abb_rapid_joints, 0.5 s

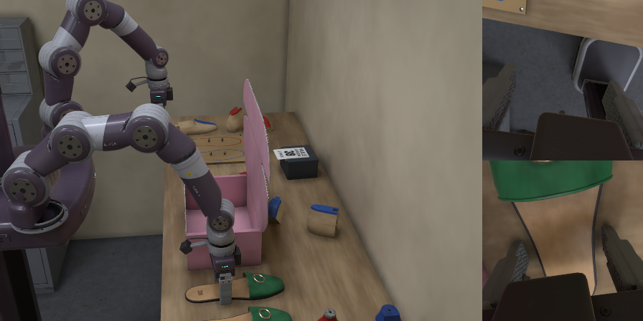R joints 7 48 22 83 0 27 -12, 492 -242 14, 0 0 -100, 9 -100 1, 80. L joints 32 7 17 114 0 42 -32, 334 360 222, 0 0 -100, 0 -100 0, 94. Torso joints 711. Base. Camera 421 -1293 949, 10 88 -47, 99 -11 0
T_ROB_R: MoveAbsJ [7.0,47.9,21.9,83.3,-0.5,26.6,-11.9], vmax, fine, tool0;
T_ROB_R: g_MoveTo 80.0;
T_ROB_L: MoveAbsJ [32.0,6.8,16.9,114.1,0.0,42.2,-32.1], vmax, fine, tool0;
T_ROB_L: g_MoveTo 94.0;
Set_torso [711.1];
Set_base [0.0,0.0,0.0];

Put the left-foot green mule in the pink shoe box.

T_ROB_R: MoveAbsJ [6.9,47.8,21.9,83.3,-0.5,26.7,-11.4], vmax, fine, tool0;
T_ROB_R: g_MoveTo 45.0;
